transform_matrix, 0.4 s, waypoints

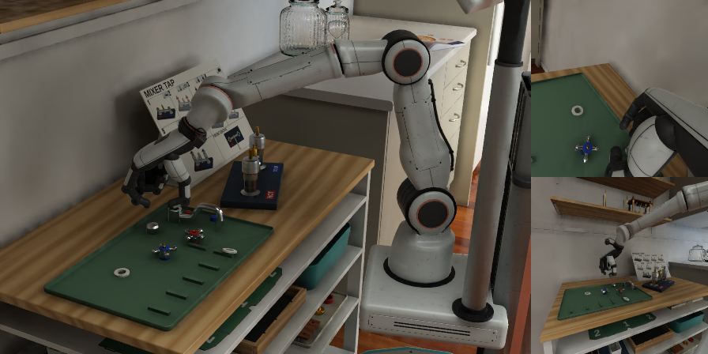R 658 161 115, -1 -1 -100, 99 12 -1, 22, tips 23 35 156, 24 95 156, 9 62 104, -14 57 92, -30 56 83. Base. Camera 106 1601 857, 19 -90 -40, -98 -21 1
matrix: -0.118 0.993 -0.014 0.658 0.993 0.118 -0.007 0.161 -0.005 -0.014 -1.000 0.115; gripper: 0.022; thumb: 0.023 0.035 0.156; index: 0.024 0.095 0.156; middle: 0.009 0.062 0.104; ring: -0.014 0.057 0.092; little: -0.030 0.056 0.083
base: 0.000 0.000 0.000

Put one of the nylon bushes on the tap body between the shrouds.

matrix: -0.135 0.991 -0.001 0.708 0.991 0.135 -0.003 0.275 -0.003 -0.001 -1.000 0.047; gripper: 0.024; thumb: 0.024 0.035 0.155; index: 0.024 0.099 0.157; middle: 0.009 0.062 0.106; ring: -0.014 0.057 0.094; little: -0.029 0.055 0.084
